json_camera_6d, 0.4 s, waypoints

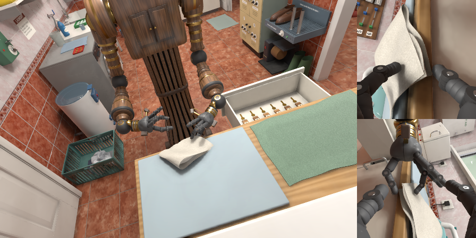R -52 21 964, 98 -8 -16, -18 -51 -84, 78, tips 0 -49 145, 23 103 129, 0 48 147, -23 103 129. L 71 92 936, -57 77 -28, 16 44 88, 42, tips 0 31 145, 23 -103 129, 0 -29 146, -23 -103 129. Camera 934, -23 -67 -71
{"right": {"position": [-0.052, 0.021, 0.964], "rotation": [0.014, -0.857, 0.515, -0.184, -0.508, -0.841], "gripper": 0.078, "thumb": [0.000, -0.049, 0.145], "index": [0.023, 0.103, 0.129], "middle": [0.000, 0.048, 0.147], "ring": [-0.023, 0.103, 0.129]}, "left": {"position": [0.071, 0.092, 0.936], "rotation": [-0.806, -0.458, 0.375, 0.160, 0.443, 0.882], "gripper": 0.042, "thumb": [0.000, 0.031, 0.145], "index": [0.023, -0.103, 0.129], "middle": [0.000, -0.029, 0.146], "ring": [-0.023, -0.103, 0.129]}}

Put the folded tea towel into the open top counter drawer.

{"right": {"position": [-0.052, 0.021, 0.964], "rotation": [0.014, -0.857, 0.515, -0.185, -0.508, -0.841], "gripper": 0.079, "thumb": [0.000, -0.048, 0.145], "index": [0.023, 0.102, 0.130], "middle": [0.000, 0.047, 0.147], "ring": [-0.023, 0.103, 0.129]}, "left": {"position": [0.068, 0.084, 0.931], "rotation": [-0.818, -0.492, 0.298, 0.126, 0.353, 0.927], "gripper": 0.032, "thumb": [0.000, 0.026, 0.145], "index": [0.023, -0.102, 0.129], "middle": [0.000, -0.025, 0.147], "ring": [-0.023, -0.102, 0.130]}}
